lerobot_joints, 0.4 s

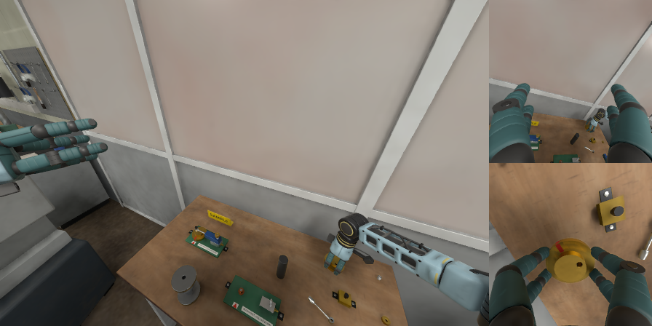R joints 48 58 -69 78 71 -70 -114, 487 -387 66, 2 0 -100, -68 73 -1, 56, tips 19 -36 130, 19 36 131, -19 36 131, -19 -36 131. L joints 31 40 31 132 -90 82 -67, 429 256 620, 74 -67 -7, -59 -70 40, 112, tips 19 66 131, 19 -66 131, -19 -66 131, -19 66 131. Torso joints 749. Base. Camera 145 -7 736, 86 -5 -50, -6 -100 0
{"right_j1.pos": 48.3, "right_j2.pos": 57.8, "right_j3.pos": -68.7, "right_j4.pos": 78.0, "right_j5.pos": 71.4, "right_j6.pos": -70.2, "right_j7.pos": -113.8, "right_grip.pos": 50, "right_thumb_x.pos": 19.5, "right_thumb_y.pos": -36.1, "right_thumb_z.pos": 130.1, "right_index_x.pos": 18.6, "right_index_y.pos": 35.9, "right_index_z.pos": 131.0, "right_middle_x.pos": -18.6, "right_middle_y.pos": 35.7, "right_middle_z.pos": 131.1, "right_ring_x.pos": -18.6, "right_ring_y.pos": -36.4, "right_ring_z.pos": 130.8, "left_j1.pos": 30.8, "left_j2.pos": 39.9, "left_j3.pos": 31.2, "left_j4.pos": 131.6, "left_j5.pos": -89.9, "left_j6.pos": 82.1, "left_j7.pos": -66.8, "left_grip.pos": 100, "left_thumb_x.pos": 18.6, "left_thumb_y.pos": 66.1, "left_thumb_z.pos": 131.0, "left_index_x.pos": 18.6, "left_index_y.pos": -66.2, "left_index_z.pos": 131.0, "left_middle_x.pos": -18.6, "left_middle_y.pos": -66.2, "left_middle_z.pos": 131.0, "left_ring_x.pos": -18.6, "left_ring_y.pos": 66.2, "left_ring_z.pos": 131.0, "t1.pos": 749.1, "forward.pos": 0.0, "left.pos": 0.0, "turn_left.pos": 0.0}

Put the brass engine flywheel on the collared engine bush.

{"right_j1.pos": 48.9, "right_j2.pos": 68.9, "right_j3.pos": -64.2, "right_j4.pos": 107.5, "right_j5.pos": 62.7, "right_j6.pos": -73.2, "right_j7.pos": -76.5, "right_grip.pos": 37, "right_thumb_x.pos": 18.6, "right_thumb_y.pos": -1.6, "right_thumb_z.pos": 118.9, "right_index_x.pos": 18.6, "right_index_y.pos": -15.2, "right_index_z.pos": 106.0, "right_middle_x.pos": -18.6, "right_middle_y.pos": -15.2, "right_middle_z.pos": 107.3, "right_ring_x.pos": -18.6, "right_ring_y.pos": 14.4, "right_ring_z.pos": 107.1, "left_j1.pos": 30.7, "left_j2.pos": 39.8, "left_j3.pos": 31.4, "left_j4.pos": 131.7, "left_j5.pos": -89.8, "left_j6.pos": 82.2, "left_j7.pos": -66.9, "left_grip.pos": 100, "left_thumb_x.pos": 18.6, "left_thumb_y.pos": 66.1, "left_thumb_z.pos": 131.0, "left_index_x.pos": 18.6, "left_index_y.pos": -66.2, "left_index_z.pos": 131.0, "left_middle_x.pos": -18.6, "left_middle_y.pos": -66.2, "left_middle_z.pos": 131.0, "left_ring_x.pos": -18.6, "left_ring_y.pos": 66.2, "left_ring_z.pos": 131.0, "t1.pos": 749.4, "forward.pos": 0.0, "left.pos": 0.0, "turn_left.pos": 0.0}
